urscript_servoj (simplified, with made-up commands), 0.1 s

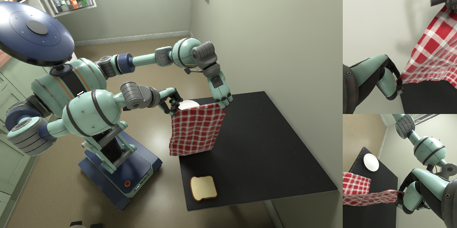R joints 112 6 -89 64 123 -50 -65, 614 158 353, 53 26 -81, -33 94 9, 0, tips 17 37 106, 19 50 108, 6 45 63, -10 43 56. L joints 103 34 -71 58 77 -73 -30, 742 290 350, 33 33 -89, -71 71 0, 0, tips 17 -37 106, 19 -51 108, 7 -44 66, -10 -42 59. Torso joints 264. Camera 884 -186 826, -44 50 -75, 78 62 -5
right: servoj([1.9510, 0.1127, -1.5593, 1.1177, 2.1446, -0.8699, -1.1316])
right: rq_move(255)
right: set_thumb([0.017, 0.037, 0.106])
right: set_index([0.019, 0.050, 0.108])
right: set_middle([0.006, 0.045, 0.063])
right: set_ring([-0.010, 0.043, 0.056])
left: servoj([1.8014, 0.5987, -1.2425, 1.0195, 1.3430, -1.2764, -0.5297])
left: rq_move(255)
left: set_thumb([0.017, -0.037, 0.106])
left: set_index([0.019, -0.051, 0.108])
left: set_middle([0.007, -0.044, 0.066])
left: set_ring([-0.010, -0.042, 0.059])
set_torso([0.264])

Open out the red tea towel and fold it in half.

right: servoj([2.0127, 0.0745, -1.5326, 1.1183, 2.1485, -0.8681, -1.0375])
right: rq_move(254)
right: set_thumb([0.019, 0.045, 0.103])
right: set_index([0.021, 0.042, 0.103])
left: servoj([1.8808, 0.6511, -1.2464, 1.0349, 1.3959, -1.3517, -0.5587])
left: set_thumb([0.018, -0.041, 0.104])
left: set_index([0.020, -0.048, 0.106])
left: set_middle([0.007, -0.044, 0.065])
left: set_ring([-0.010, -0.042, 0.058])
